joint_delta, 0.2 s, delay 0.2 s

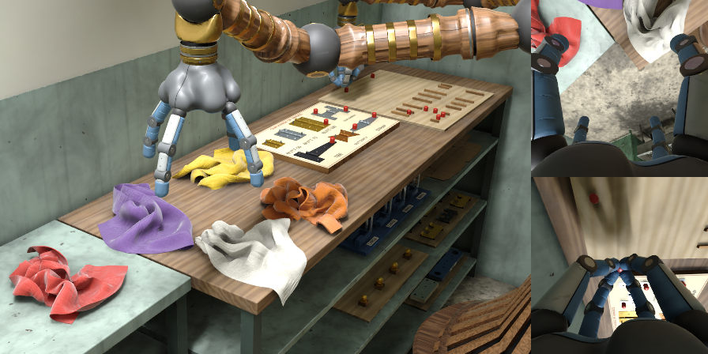R joints 51 77 -88 94 77 -93 -84, 723 -304 81, 0 -1 -100, -60 80 -1, 7, tips 0 -12 178, 13 0 178, 0 14 178, -13 -1 178. L joints 19 78 61 80 -71 -116 -2, 520 799 259, 0 0 -100, 0 -100 0, 195, tips 0 110 179, 110 0 179, 0 -110 179, -110 0 179. Torso joints 276. Base. Camera -95 1694 746, 43 -79 -43, -87 -49 2

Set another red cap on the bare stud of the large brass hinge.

R403496508484497499580493t500522485i466500475m500468476r532501475 B500500500
